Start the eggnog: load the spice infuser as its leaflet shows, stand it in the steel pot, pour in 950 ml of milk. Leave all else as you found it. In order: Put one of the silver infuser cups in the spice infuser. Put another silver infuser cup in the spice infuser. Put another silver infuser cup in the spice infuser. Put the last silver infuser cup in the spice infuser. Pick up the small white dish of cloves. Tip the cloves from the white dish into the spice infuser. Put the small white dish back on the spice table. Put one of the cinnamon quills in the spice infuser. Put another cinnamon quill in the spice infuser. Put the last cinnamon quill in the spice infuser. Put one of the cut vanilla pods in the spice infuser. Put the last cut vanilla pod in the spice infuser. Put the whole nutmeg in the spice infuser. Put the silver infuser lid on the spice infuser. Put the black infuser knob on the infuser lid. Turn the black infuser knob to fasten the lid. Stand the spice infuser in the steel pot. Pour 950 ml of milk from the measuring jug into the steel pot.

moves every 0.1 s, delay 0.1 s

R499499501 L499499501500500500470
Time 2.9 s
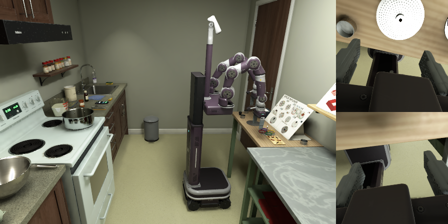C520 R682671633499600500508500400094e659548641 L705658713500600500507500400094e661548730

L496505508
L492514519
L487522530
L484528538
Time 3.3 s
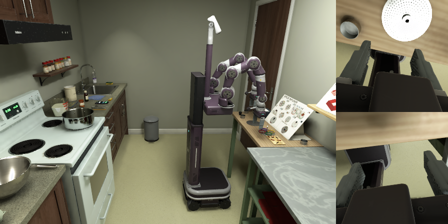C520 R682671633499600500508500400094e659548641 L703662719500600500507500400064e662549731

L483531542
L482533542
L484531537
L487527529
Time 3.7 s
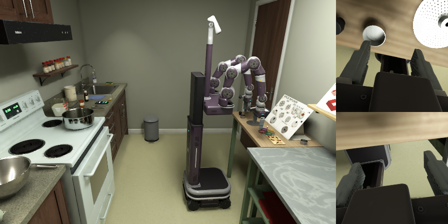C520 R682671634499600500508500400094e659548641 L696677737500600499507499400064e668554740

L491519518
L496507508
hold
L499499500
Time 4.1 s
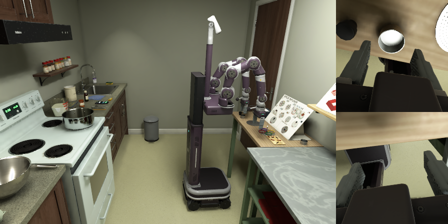C520 R682671634499600500508500400094e659548641 L693683743500600500507500400064e671560745

hold
L500506500
L499516501500499500500
L499521501
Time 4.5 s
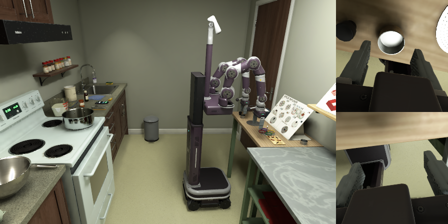C520 R682671633499600500508500400094e659548641 L693686743500600500507500400064e672561745

L500522500500500500500
L499518500
L498511500
L498504500
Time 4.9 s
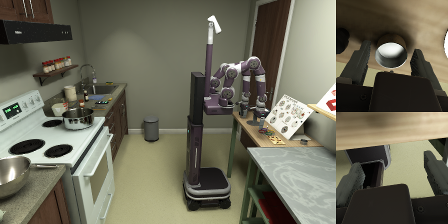C520 R682671634499600500508500400094e659548641 L693695743499600500508500400064e677569744

hold
L500500501
L500500501500500500478
hold
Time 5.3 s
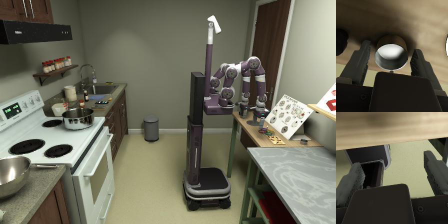C520 R682671633499600500508500400094e659548641 L693696743500600500508500400062e678570744

L499499500
hold
L499497500500500500493
L499488500500500500504
L500479498
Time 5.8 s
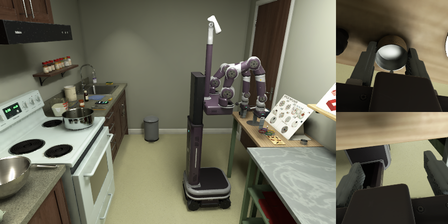C520 R682671634499600500508500400094e659548641 L693695743499600500508500400047e678570744

L502471490500498500500
L506465482500497500500
L508460477500497500500
L509458473500497500500
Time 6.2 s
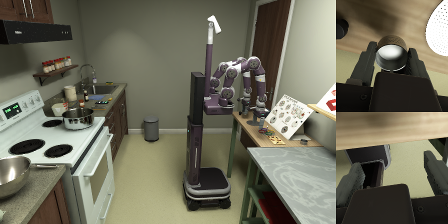C520 R682671634499600500508500400094e659548641 L695681738500600500510500401047e672560741

L510458470499496501500
L510464469499496501500
L510479470499497500500
L509493474500497500500
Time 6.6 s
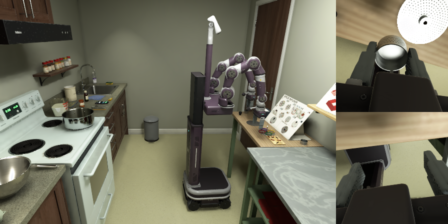C520 R682671633499600500508500400094e659548641 L700664724501600500516500401047e663550735

L505499485
hold
L499500500499500500500
hold
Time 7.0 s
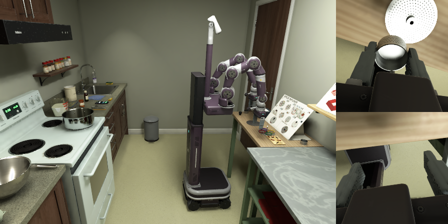C520 R682671633499600500508500400094e659548641 L702664719500600500518500402047e663550731

L499499501
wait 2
L499499501
L498499502
hold
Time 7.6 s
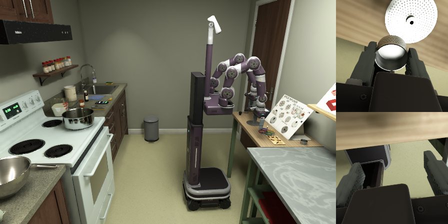C520 R682671633499600500508500400094e659548641 L702664719500600500518500402047e663550732

hold
L499499500
B504497498
B513489492
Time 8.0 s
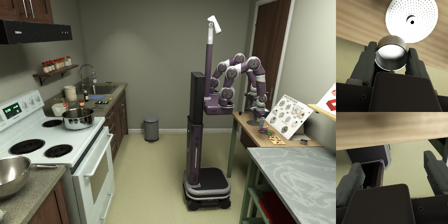C520 R682671633499600500508500400094e659548641 L702664719500600500518500402047e663550732

B525479485
B535472480
B539468478
B538468478
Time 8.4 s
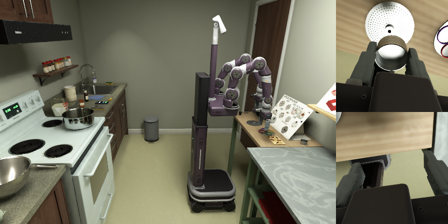C520 R691671621499600500503500400094e667548631 L715664705500600500513500401047e675550722

B532473481
L495497503 B524481486
B511491494
hold
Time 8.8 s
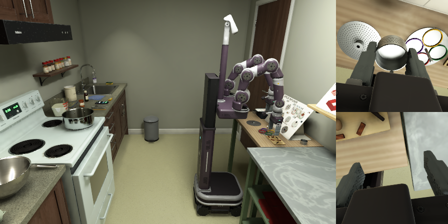C520 R701672606499600501498501400094e678548617 L729664688500600501508501400047e691550707

hold
hold
hold
hold
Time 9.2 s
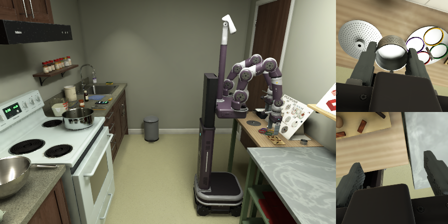C520 R700671607499600500498500400094e678548616 L728663690500600500508500400047e691550706

hold
hold
hold
hold
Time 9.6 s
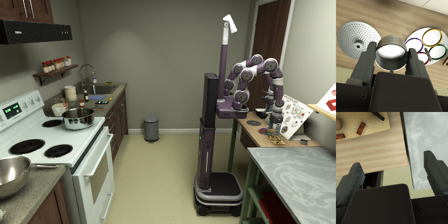C520 R701671606499600500498500400094e679548616 L729664689500600500508500400047e691550706

R513503502500508500470 L499507490
R528508504500515500500 L499515478
R538510504500517500500 L498521467
R543511504500517499500 L497524460
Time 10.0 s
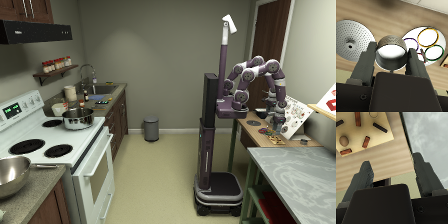C520 R709674607499600500483500401064e683551616 L728668683500600501508501400047e693553702

R545510503500517499500 L496526459
R546509502500518499500 L496527461
R547508502500518499500 L497525468
R547507501500517499500 L498521477
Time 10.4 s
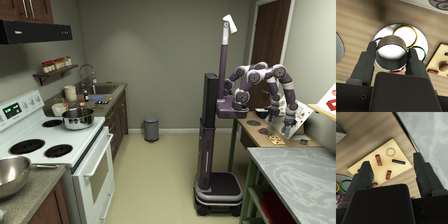C520 R729679608499600500457499410064e695559617 L727681665499600501508501400047e696564689

R547506501500517499500 L498512489
R547505502500518498500
R547504503500518498500 L499499501
R546504503500517499500
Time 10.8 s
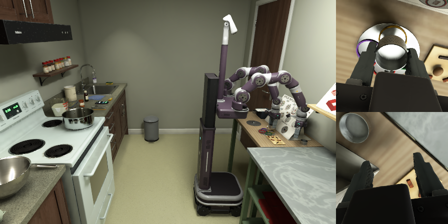C520 R751682608499600500434499425064e705570618 L727685660500600500508500400047e697570685

R540503503500517499500
R532501504500516498500
R518499503500510498500
R505499502
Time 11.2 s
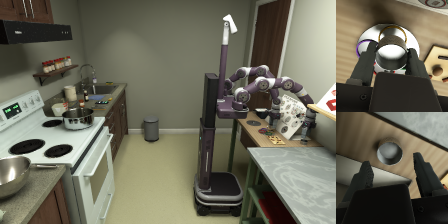C520 R767683609499600500418500443064e713581619 L727685660500600500508500400047e697570685

hold
hold
hold
hold
R499498501
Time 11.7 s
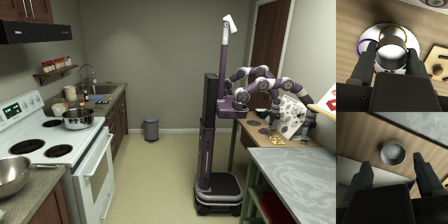C520 R767683610500600500417500444064e714582619 L727685660500600500508500400047e697570685

hold
R499498501
hold
hold
R497510502 L499506500
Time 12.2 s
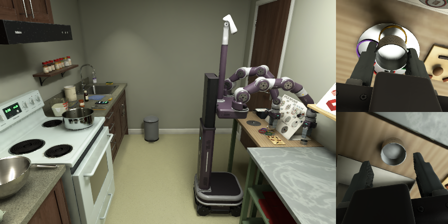C520 R767683610500600500417500444064e714582619 L727685660500600500508500400047e697570685

R496521503 L499513500500501499500
R497525502 L499517500
R499523501 L499517500
R499515501 L499513500
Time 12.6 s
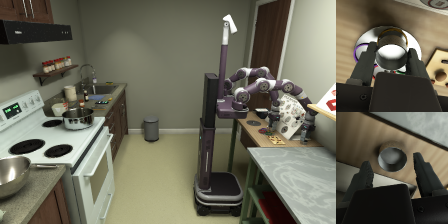C520 R766691610500600500417500443064e715587619 L727690660500600500507500400047e698574683

R498507501 L499509501
R499502501 L499505501
hold
L499501501
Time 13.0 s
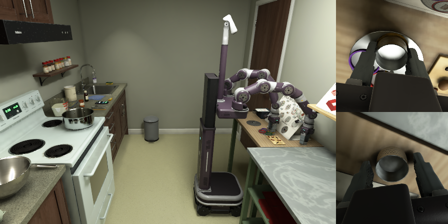C520 R766696610500600500417500443064e716591619 L727695660501600500507500400047e699577682

R500499501499501500478 L499501501500500500510
L499501501500500500508
R499499501500500500500
hold
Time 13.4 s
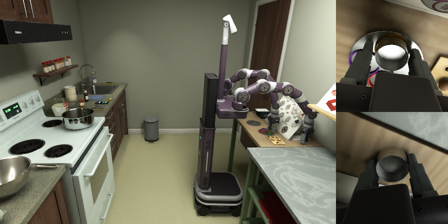C520 R766696610500600500417500444047e716591619 L727695660500600500507500400056e699578682

R499497500 L499497501
R499489501500500500493 L499486501
R496480500500500500504 L498474503
R483478496 L497469514500502500500
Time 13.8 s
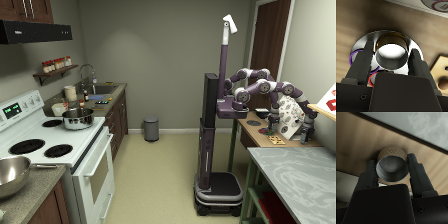C520 R767694610500600500417500444047e716589619 L727693660500600500507500400055e699576683

R469479492 L495470528500504501500
R460479499 L494477541500506501500
R458480510 L493485550500508500509
R462483524 L493488554500508500500
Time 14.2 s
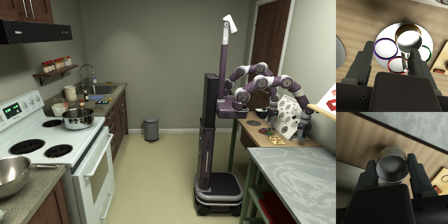C520 R755685608501600500417501444047e709575618 L726681671500600500501500400055e696563692

R467487536 L493488555501508500500
R474492544 L493488554501509500500
R478495547 L494489555501509501500
R480496549 L496491556501508501500
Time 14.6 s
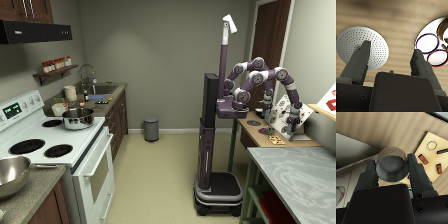C520 R741679622501600499417500444047e702564626 L723675694501600499488499401064e695555706

R481496549 L497492555501508500500
R482496549 L498494555501508500500
R482496549 L500495555501509500500
R481497549 L501496556501509500500
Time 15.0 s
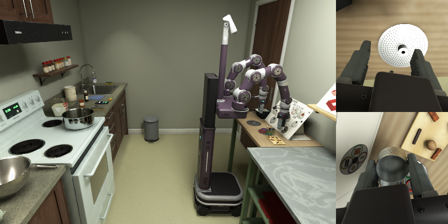C520 R733678643500600499417500444047e698560639 L722672718500600499475499403064e694551722

R480499548 L503497555502508500500
R478504546 L504498555502508500500
R476510540 L505499555501508500500
R477517524 L507503554501508500500
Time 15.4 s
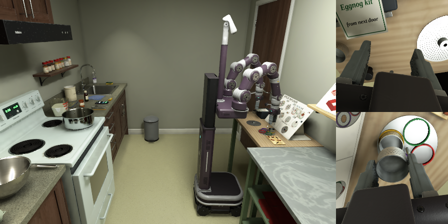C520 R725678664500600499417499444047e693559652 L724671743500600499462499407064e693551737

R481521508 L511507553502509500500
R490514500 L517514549502509500500
R496504499 L521520543501508500500
L522523532501508499500
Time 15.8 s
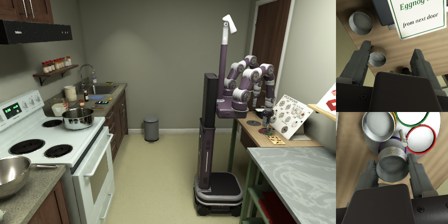C520 R717685670500600499417500444047e693564658 L730675766500600499450499413064e696558751

L519522522502508499500
L511513511502505499500
hold
hold
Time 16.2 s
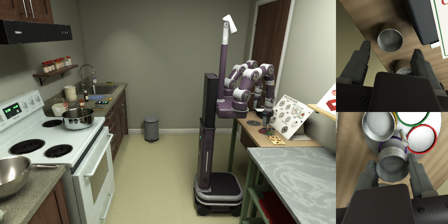C520 R717685670500600499417500444047e693563658 L738683776500600499442499419064e702569758

hold
hold
hold
L500499499
R499499498 L500499498
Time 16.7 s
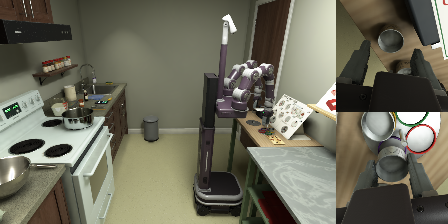C520 R717685670500600499417500444047e693563658 L738683776500600500442500419064e702569758

hold
hold
R499500499
hold
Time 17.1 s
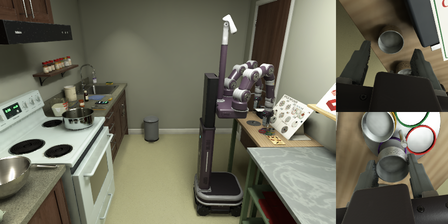C520 R717685670500600499417500444047e693563658 L738683776500600500442500419064e702569758

R499503499 L499504500
R499509500 L499514501
R499514500 L499521501
R499517500 L499523500
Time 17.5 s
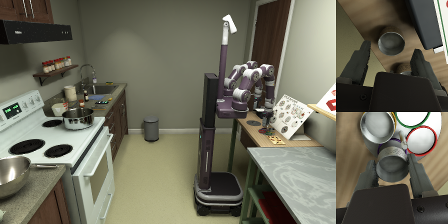C520 R717687670500600499417499444047e694565658 L738687776500600500442500419064e703571758

R498516500 L499519499
R498511499 L499511499
R499506499 L499504499
R499503499
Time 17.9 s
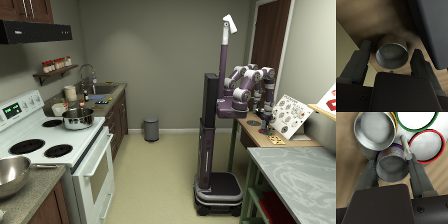C520 R717694670500600499417499444047e696571660 L738695777500600500442500419064e706578760

hold
hold
R499501499501500500510 L499499500500500500478
R499501499501500500507
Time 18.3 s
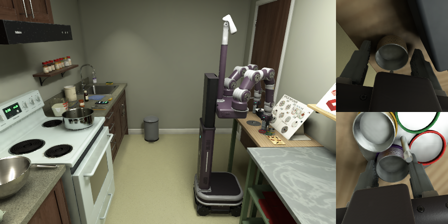C520 R717695670500600499417500444047e697571660 L738696777500600500442500419064e706578760

R499501499500500500500
hold
R499496500 L499497499
R499485499 L499489499500500500493
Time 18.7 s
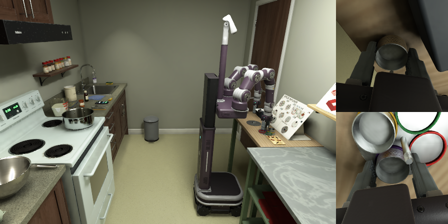C520 R717696670500600500417500444054e697572660 L738696777500600500442500419047e706578760

R498473498 L498479499500501500504
R495465491500497500500 L489471499500505500500
R493464481500494500500 L479465498500509500500
R494471466500491500500 L473462491500511500500
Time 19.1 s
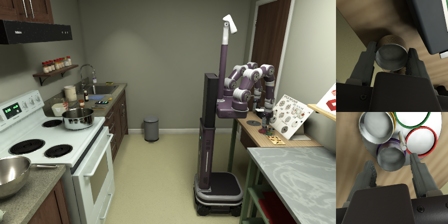C520 R716685669500600500418500442054e692563657 L736688777501600500439500421047e703571759

R498480452499488500500 L470463482500511501500
R501485445499487501500 L473470470500511501500
R503486444499487501500 L478479459499512501500
R504487445499487500500 L482490452499512502500
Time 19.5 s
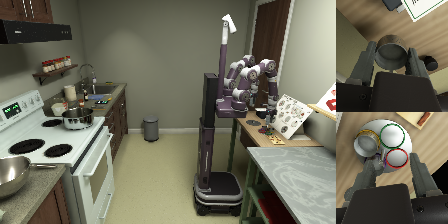C520 R716675651500600501429501429054e688554643 L724672770501600501426502432047e692555752

R505488445499487500500 L486498449499511501500
R505490444498487500500 L489502448499511500500
R506493445498487500500 L490503448499512500500
R507496452498487500500 L490504447499512501500
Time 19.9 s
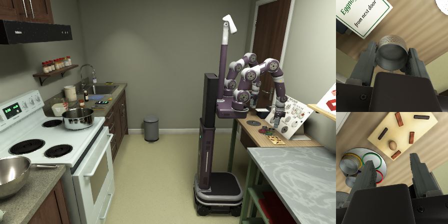C520 R718670627500600501445501417054e686550628 L718670748501600501416501446047e690550740

R507498461498488500500 L490504447499511500500
R503499478499493501500 L490504448499511500500
R500499493499498500500 L490504449498511500500
L489504449498512500500
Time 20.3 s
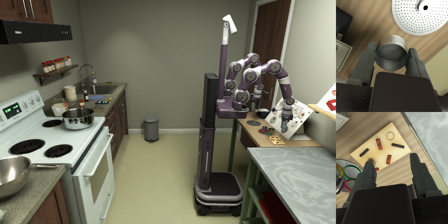C520 R721669611500600501459501409054e687551619 L714672725500600501408501462047e690549725

R499499500 L489504448499512501500
L490504448499511501500
L490504448498511500500
L491504448498512500500
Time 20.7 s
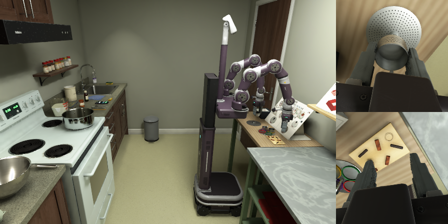C520 R721669610500600500459500409054e687551619 L710674702500600501402500478047e689551710

L490504448499511500500
L490503448499511500500
L491504448499512501500
L493506448499512501500
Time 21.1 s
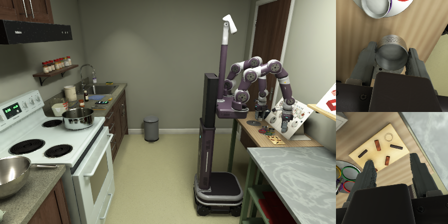C520 R721669610500600500459500409054e687551619 L706676679501600501400501495047e685554695

L498508449498511500500
L509511454498511500500
L520515461499511500500
L526516476499512500500
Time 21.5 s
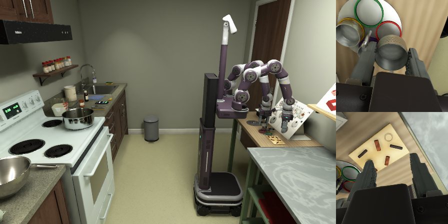C520 R721669610500600500459500409054e687551619 L707680657500600501401500513047e684561682

L527514490499511500500
L517508498499506499500
hold
hold
